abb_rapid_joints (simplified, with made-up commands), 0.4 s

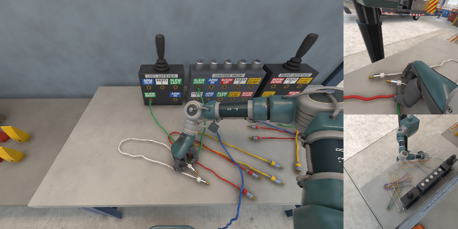R joints 91 36 -115 103 -48 73 116, 336 -66 -1, -38 -28 -88, -56 83 -2, 12, tips 18 27 106, 18 66 108, 7 44 74, -10 40 66, -21 39 60. Torso joints 660. Base. Head 0 47. Camera 132 -3 521, 68 0 -73, 0 -100 0
MoveAbsJ [91.0,36.3,-114.6,102.6,-48.1,72.9,115.9], v10, fine, tool0;
g_MoveTo 12.3;
Set_thumb [18.1,27.4,106.3];
Set_index [17.7,65.9,107.5];
Set_middle [6.6,43.6,73.9];
Set_ring [-9.6,40.2,65.8];
Set_little [-21.0,38.8,59.7];
Set_torso [659.9];
Set_base [0.0,0.0,0.0];
Set_head [0.0,47.0];

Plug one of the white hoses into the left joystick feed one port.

MoveAbsJ [91.2,36.6,-114.8,103.4,-48.6,74.9,114.0], v30, fine, tool0;
g_MoveTo 11.1;
Set_thumb [16.5,28.0,107.1];
Set_index [17.6,65.3,107.5];
Set_middle [6.6,43.6,74.0];
Set_ring [-9.6,40.2,65.5];
Set_little [-20.8,38.8,59.7];
Set_base [0.1,0.1,0.0];
